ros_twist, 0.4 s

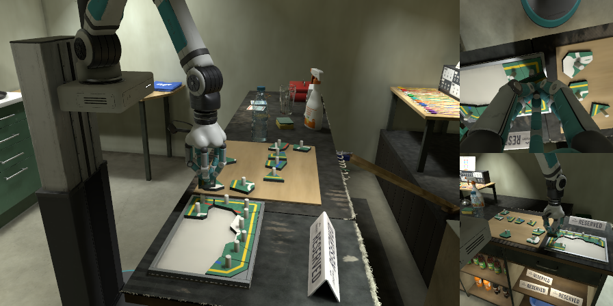R 455 -264 99, 0 1 -100, 93 38 0, 7, tips 0 -11 146, 11 -4 146, 7 10 147, -7 10 146, -11 -4 146. Base. Camera 614 -1094 505, -11 92 -38, 99 12 0

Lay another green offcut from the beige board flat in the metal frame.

twist: {linear: {x: -0.051, y: -0.209, z: -0.030}, angular: {x: 0.00, y: -0.01, z: -0.47}}
gripper: {position: 0.000}
thumb: {thumb_x: 0.000, thumb_y: 0.000, thumb_z: 0.000}
index: {index_x: 0.000, index_y: 0.000, index_z: 0.000}
middle: {middle_x: 0.000, middle_y: 0.000, middle_z: 0.000}
ring: {ring_x: 0.000, ring_y: 0.000, ring_z: 0.000}
little: {little_x: 0.000, little_y: 0.000, little_z: 0.000}
cmd_vel: {linear: {x: 0.000, y: 0.000}, angular: {z: 0.000}}
